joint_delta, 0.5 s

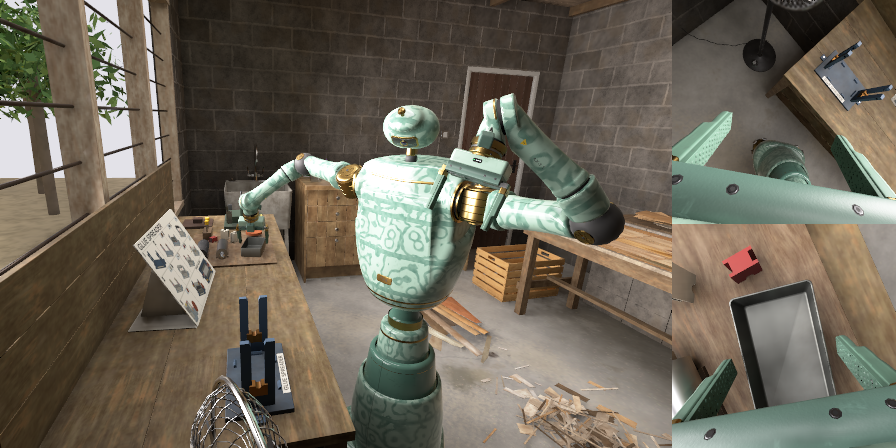R joints 59 104 -95 79 107 -69 -48, 152 -747 60, -22 -22 -95, -73 69 1, 110. L joints 103 71 -47 120 -132 144 0, 378 329 442, 40 -13 -91, 5 -99 16, 110. Torso joints 368. Base. Camera 1073 660 616, -69 -67 -27, -70 71 4

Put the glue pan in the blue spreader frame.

R488470464467499557478500 L500500500500500500500500 B500500500
